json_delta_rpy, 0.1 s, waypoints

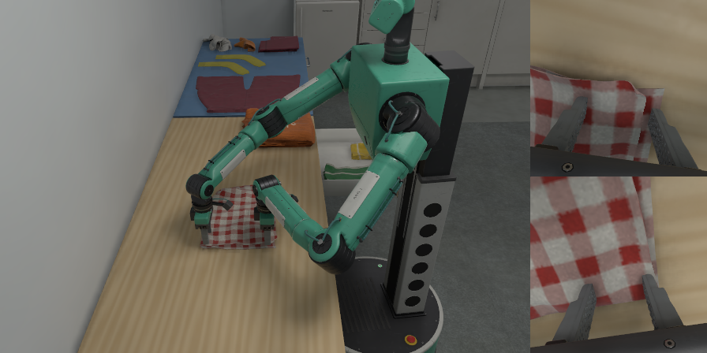R 682 78 806, -1 1 -100, 13 99 1, 48. L 469 101 806, 0 -3 -100, 12 99 -3, 63. Base. Camera 566 1330 1896, -6 -82 -57, -100 10 -3

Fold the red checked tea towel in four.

{"right": {"position": {"x": -0.6, "y": 0.2, "z": -1.3}, "rotation": {"roll": 0.1, "pitch": -0.9, "yaw": 0.1}, "grip": 0.43}, "left": {"position": {"x": 0.0, "y": -0.1, "z": -0.9}, "rotation": {"roll": 0.0, "pitch": 0.0, "yaw": -0.1}, "grip": 0.57}, "base": {"forward": 0.7, "left": 0.1, "turn_left": 0.0}}
